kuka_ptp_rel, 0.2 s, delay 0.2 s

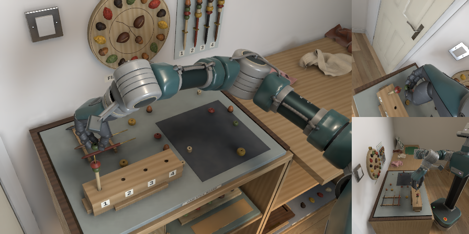R joints 98 18 -75 87 62 -92 64, 611 46 227, 0 0 -100, 100 2 0, 10, tips 15 33 124, 24 60 126, 6 56 125, -10 42 56, -22 42 51. Torso joints 577. Base. Camera 224 427 785, 33 -66 -67, -87 -49 5

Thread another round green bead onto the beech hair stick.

PTP_REL {A1 -0.71, A2 -0.86, A3 -0.61, A4 -0.45, A5 -0.76, A6 0.25, A7 0.36}
GRIP(0.0)
